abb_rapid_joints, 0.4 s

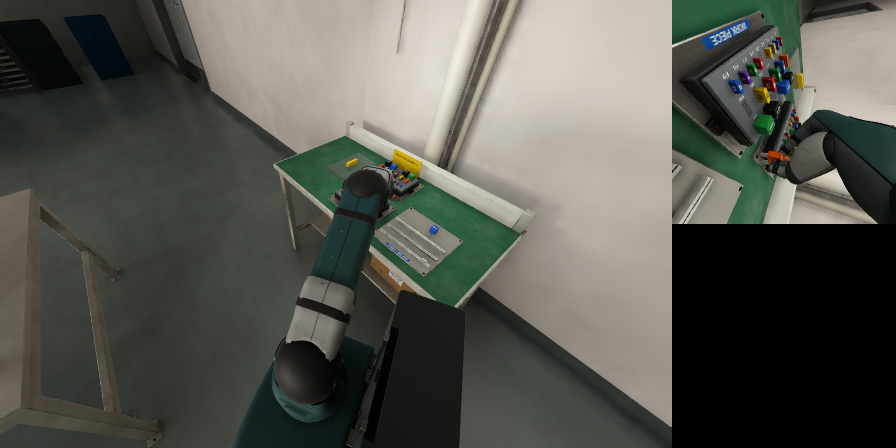R joints 88 61 71 -7 -58, 63 -777 912, -50 -49 -72, 70 -71 0, 0, tips 16 37 124, 16 56 126, 6 45 62. Torso joints 666. Base. Head -68 46. Camera -30 99 1618, 26 -64 -72, -93 -38 0
MoveAbsJ [88.2,60.9,70.9,-6.7,-58.1], vmax, fine, tool0;
g_MoveTo 0.0;
Set_thumb [16.2,36.9,124.3];
Set_index [16.4,55.8,125.7];
Set_middle [6.3,45.0,62.5];
Set_torso [665.5];
Set_base [0.0,0.0,0.0];
Set_head [-67.9,46.1];

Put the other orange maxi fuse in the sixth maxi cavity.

MoveAbsJ [88.3,61.1,70.6,-6.5,-58.2], vmax, fine, tool0;
g_MoveTo 0.2;
Set_thumb [18.7,46.1,121.2];
Set_index [17.9,46.1,122.7];
Set_middle [6.3,45.0,62.3];
Set_base [-89.4,-7.2,9.6];
Set_head [-67.7,46.0];
